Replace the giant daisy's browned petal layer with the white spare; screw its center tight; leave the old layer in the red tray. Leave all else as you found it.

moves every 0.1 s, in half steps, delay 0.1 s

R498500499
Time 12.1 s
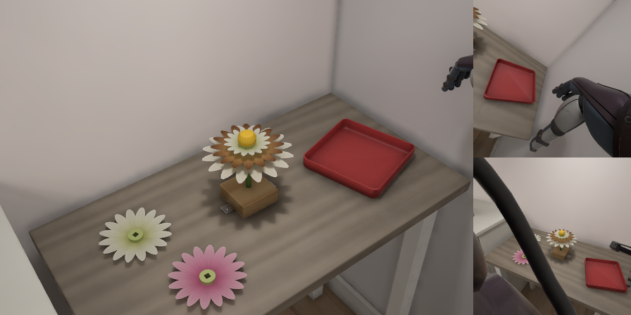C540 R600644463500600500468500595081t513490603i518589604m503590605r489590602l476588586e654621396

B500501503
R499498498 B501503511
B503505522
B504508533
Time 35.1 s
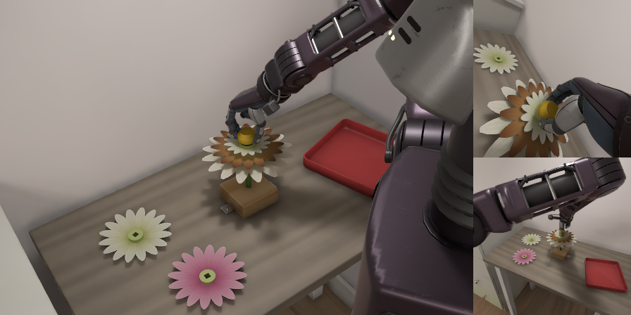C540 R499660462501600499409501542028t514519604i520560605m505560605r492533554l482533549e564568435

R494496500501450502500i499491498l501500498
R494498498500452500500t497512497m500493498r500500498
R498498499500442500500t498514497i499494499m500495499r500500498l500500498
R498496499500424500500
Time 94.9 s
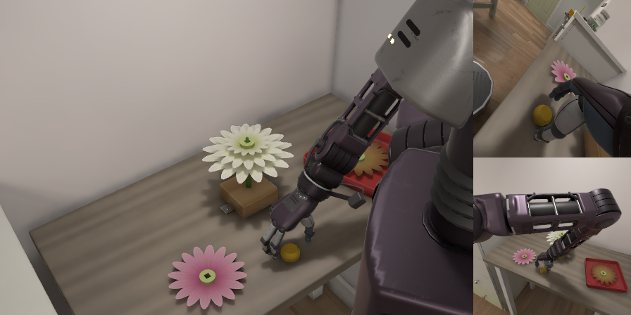C540 R518696421500600500410500455059t513504605i520574605m505576605r492534555l482533550e573597437

R502518501t500509500i500497500m500497500r499500500l501500500
R499510498t501523496i499488499m500489498r500500499l501500499e494506500
R499504498t499492500i500502500m500501500r500500501l500500501
hold
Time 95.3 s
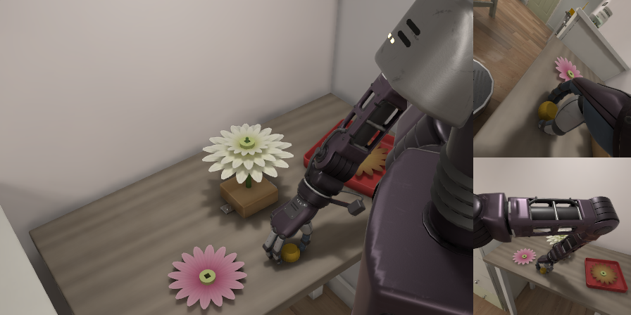C540 R518700421500600500410500456032t513522603i520566605m505567604r492534555l482533549e572599437

Rm500504501
Rt500499500i500499500m500499501
Rt500512500i500489500m500488500
Ri500489500
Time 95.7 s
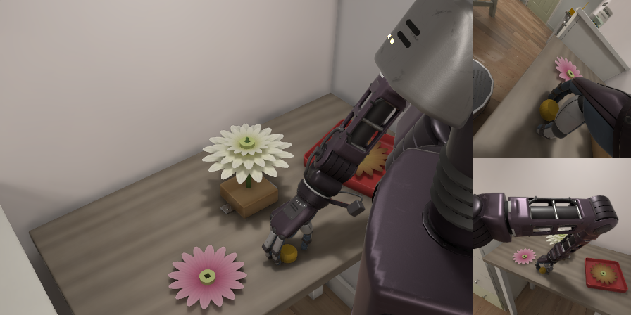C540 R518700421500600500410500456047t512510605i520569606m505569605r492534555l482533550e572599437

Rt500512500i500488500m500487500
Rt500506500i500490500m500493500
Rt501505499i500498499m500498499
Rt502511497i499499499m500498498r500500498l500500498
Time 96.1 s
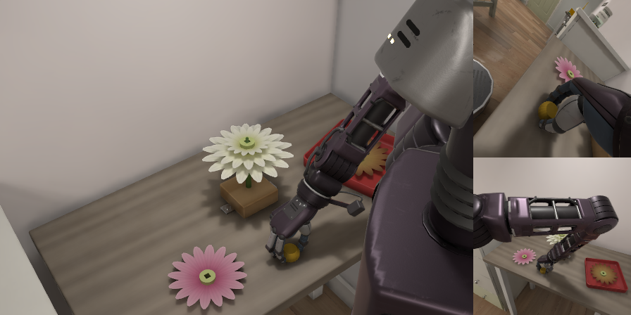C540 R518699421500600500410500456029t512517606i521558606m506559606r492534555l482533550e572599437

Rt502513497i499498499m500497498l501500498
Rt501509498i499497499r500500497
Rt500510498i499493498m499493498l501500498
Rr500500498
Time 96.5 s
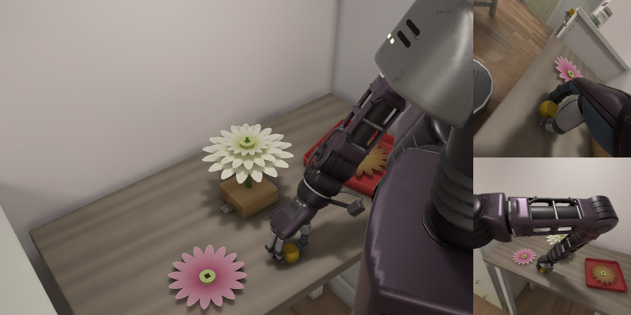C540 R518700421500600500410500456029t513519605i520560606m506561605r492534553l482533548e572599437

Rr500500498l500500498
hold
Rr500500498l500500498
R499496498
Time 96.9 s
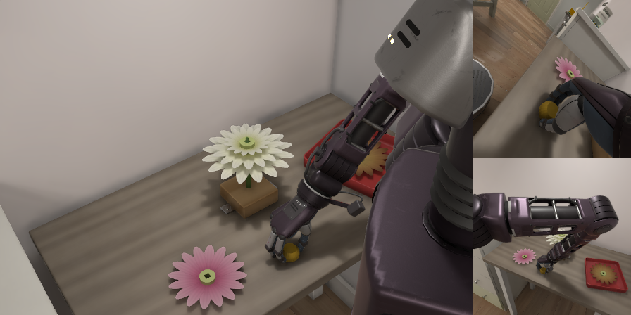C540 R518700421500600500410500456028t512519605i520559605m505560605r492534550l482533545e572599437

R499492498500502500500r500500498l500501498
R498488499
R499482498500502500500
R499474498r500501499l500501499
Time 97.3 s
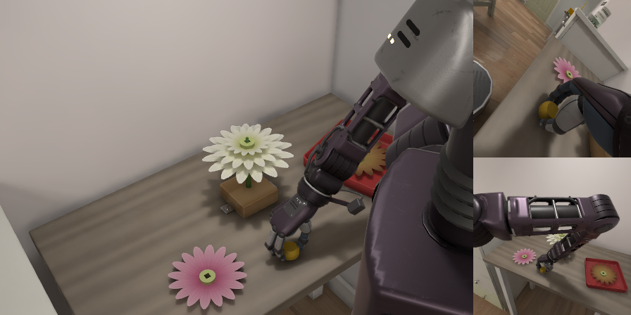C540 R518697421500600500410500457028t512519605i520559605m505560605r492534549l482534544e573597437

R498464499500504500500
R500450500
R500434500501504498500
R501414498501504498500i500495499r499501499
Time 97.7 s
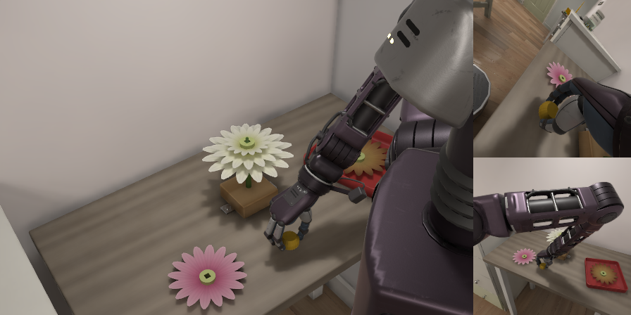C540 R518687421500600500409500459028t512519605i520559605m505560605r492534548l482535543e573587437

R500398500500506500500t500512497
R493392510500506500500
R486394525500506500500t501513497i499494499m500493498r500501500
R474408547t501514497i499493499m500492498e479416471
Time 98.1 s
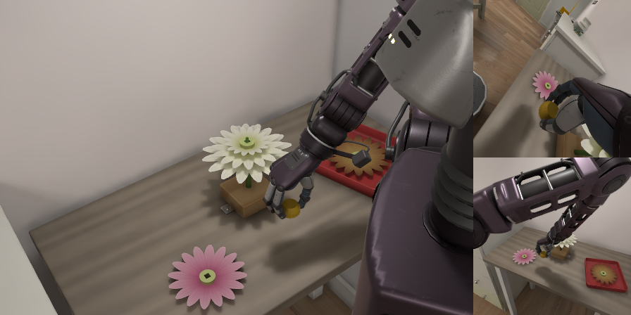C540 R517665424500600500407500463028t512519604i520559605m505560605r491535547l482535543e572565431

R463426571500504500500t502515497
R456448587500504500500
R451466596500504500500t502515496
R451484596500504500500t501514497
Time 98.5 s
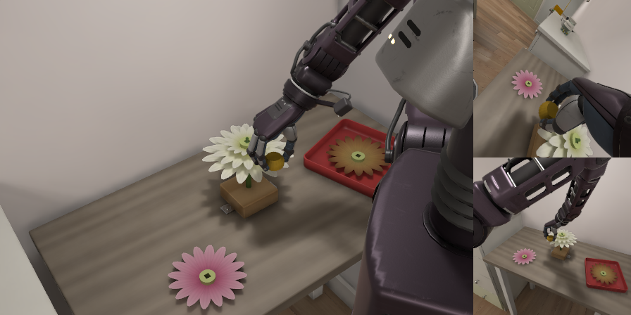C540 R509653442500600500406500465028t512519605i520559606m505560605r491536547l482535543e564558429

R454498593500504500500t501515496
R460508580500504500500
R470512562
R481514538i499492498
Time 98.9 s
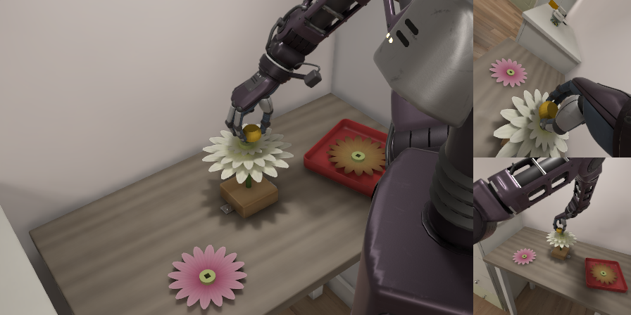C540 R500654459501600499405501467028t512519604i520559606m505560606r491536547l482535543e554565434

R491514518502502501500
R496510505t501513497i499494498
R500504500t501510498i499495499m500494498
R501500498501500502500t501511498
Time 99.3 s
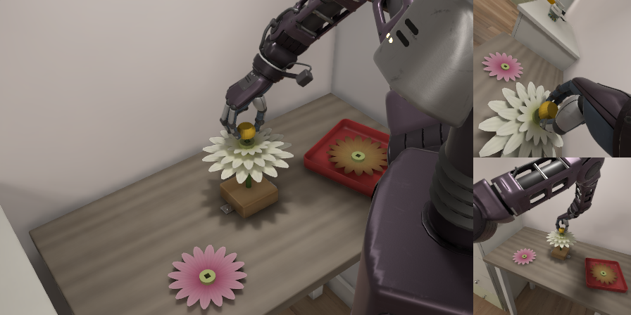C540 R499656462501600500405501468028t512519604i520559605m505560605r491536547l482535543e552568435

R501498498
hold
hold
R499502498
R501506496
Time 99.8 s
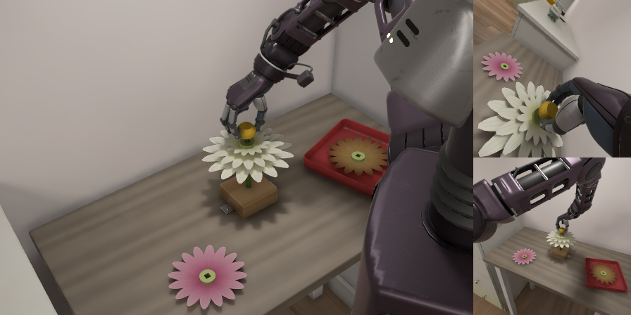C540 R499657462500600500405500468028t512518605i520559605m505560605r491536547l482535543e553568435

R503510497
R501510496
R501508498
R501508498
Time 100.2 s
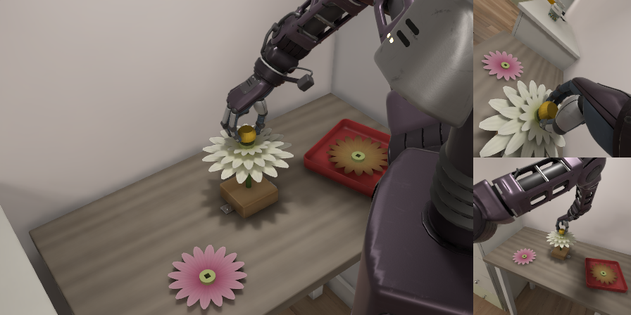C540 R499659462500600500405500468028t512518605i520559605m505560605r491536547l482535543e553570436

R501506498
hold
hold
R498500499500510500500m501494498
R496500499500524500500t501513497i499494499
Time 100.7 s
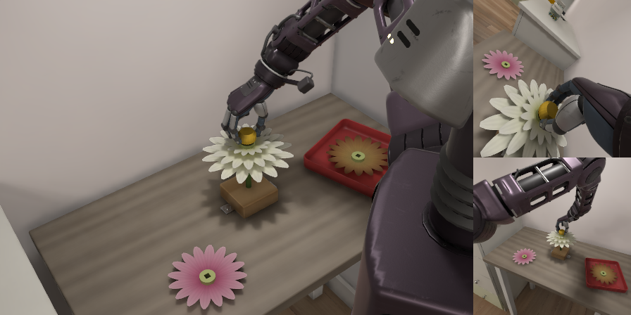C540 R499659462500600500405500469028t512518605i520559605m505560605r491536547l482535543e553570436

R496500499500550500500t501515497i498493499m500493498
R496500499500574500500t502516496
R498500499500588500500
R498500499500590500500
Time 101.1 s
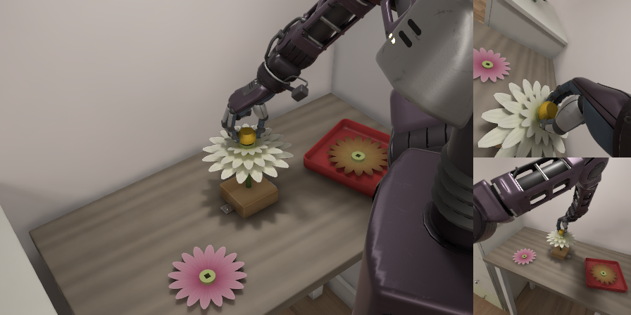C540 R499659461500600500400500509028t512518605i520558606m506559605r491536547l482535543e557566434

R498498499500590500500
R498498499501590498500
R498498499501590498500
R498498499502588501500e489522509
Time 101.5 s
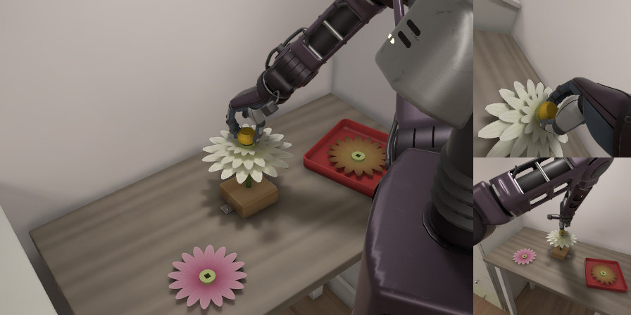C540 R499659461500600500427500568028t512518605i520558606m505559605r491536547l482535543e560567434

R501498498502572501500
R501498498502552499500
R501494498501528498500t502514497i499494498
R501492498t501511498i500495499m500495499
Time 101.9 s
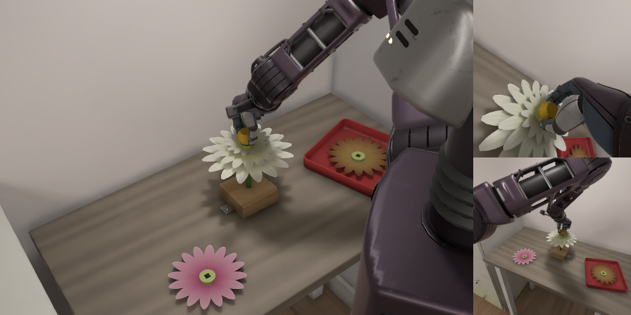C540 R499659462500600500465500594028t512519604i519559606m505559605r491536547l482535543e557569436

Rt501512498m500494498
Rt501514497i499494499m500493498
R499494498t501516496i499493498m500493497
Rm500492497
Rt501512497i499495498m500494498
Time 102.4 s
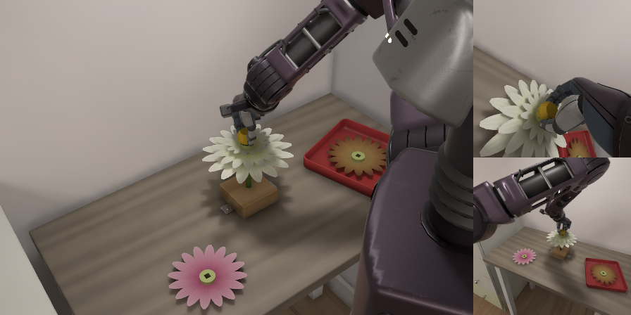C540 R499659462501600500467500594028t512518605i520558605m506559605r491536547l482535543e557569436

R501496498t500504500i500499500m500498500
R500498500t500499500i500502500m500501500
R498498499504500501500t500497500i500504500m500504500
R498498501507500504500t500496500i500506500m500506500
R497498510509500505500t500494499i500508500m500507500r500500501l500499503
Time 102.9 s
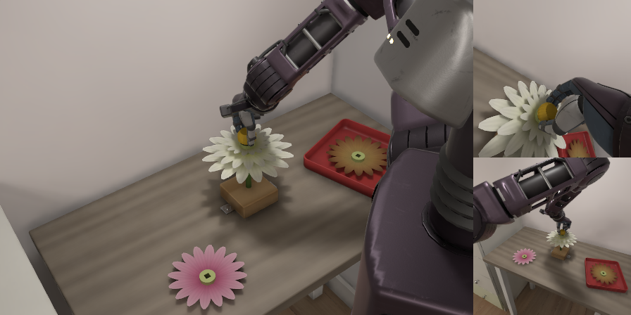C540 R498659462499600503467497594036t512514605i520563605m506563606r491536547l482535543e557570436

R494498515510498503500t501495499i500505500r500498505
R483500510506492502500r500499504l501498505
R474500503502486501500l500500503
R471500506500484500500t501505500r500499503l500500502
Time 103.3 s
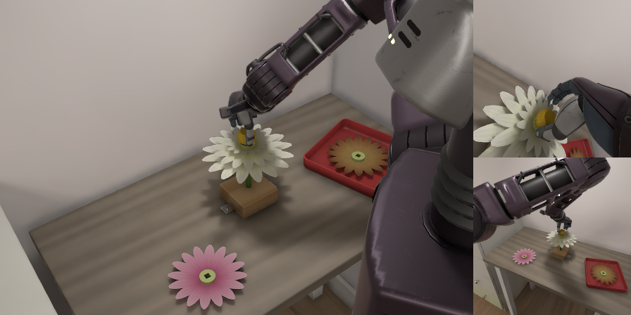C540 R496659464498600507462493592051t512504604i520567605m506568606r492535552l482533548e556572436

R473500515500482500500t501507500m499499500l500500501
R481502522500482500500t500509500r500499503l500500501
R492502527500482500500t498511500
R507502527500482500500t496511500l501500501e506498500
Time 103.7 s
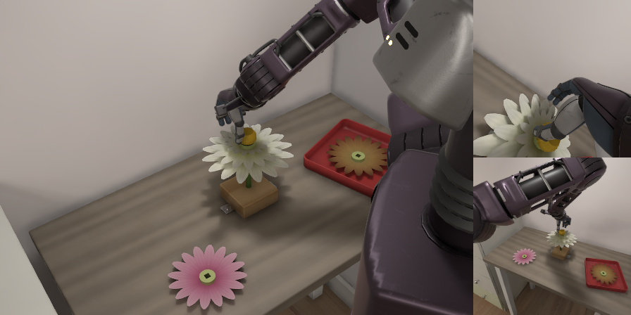C540 R491659468497600506451493587047t518508604i520567605m505567606r492533555l481534549e555572437

R519502522502482501500t493509500
R526502510502480501500t490504500
R532502497501480498500t490499500l500499501
R530504484501482498500t491495500
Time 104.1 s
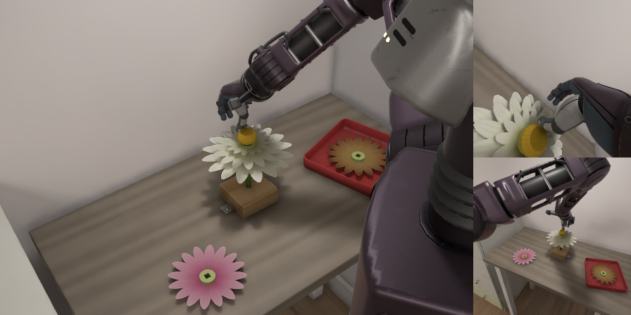C540 R495659471496600506440493580032t513522603i520567605m505567606r492533555l482533550e559571436

R522502473500482500500t495491501
R510500465498482499500t499488501
R498500464498482499500t502488501
R485500465500480500500t505489501
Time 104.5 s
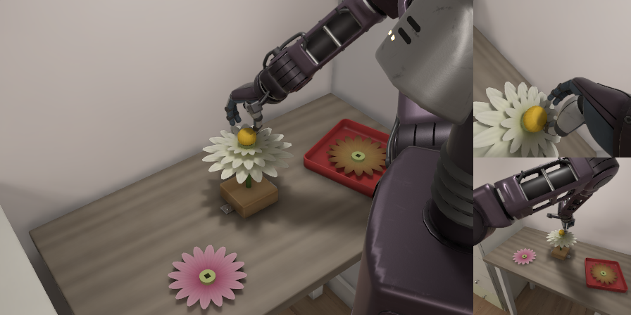C540 R498659466496600505430493571042t503513604i520567605m505567606r492533555l482533550e563570435

R478500469500482500500t509493501
R471502477500482500500t510498501
R468502489498482501500t510503501
R470502502498482499500t507507500
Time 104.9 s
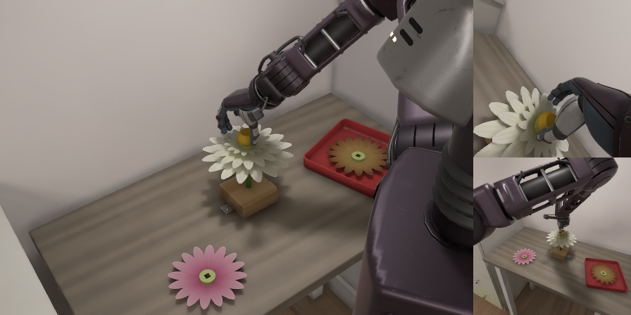C540 R493659462495600505421493561053t512502604i520567605m505567606r492533555l482532550e561571436

R473502513500482500500t504509500
R482502520500482500500t501511500
R493502525500482500500t497511500
R505502524500482500500
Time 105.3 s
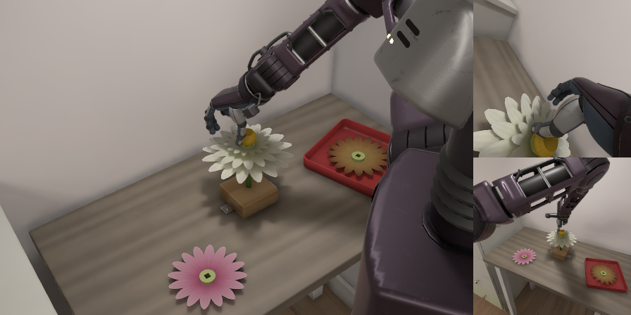C540 R489660465494600503414494551043t523511604i520567605m505567606r492533555l482532550e556570436

R519502522500482500500t493504500
R530502513502482501500t491499500
R535502500502482501500t489494501
R534504485500482500500t488489501
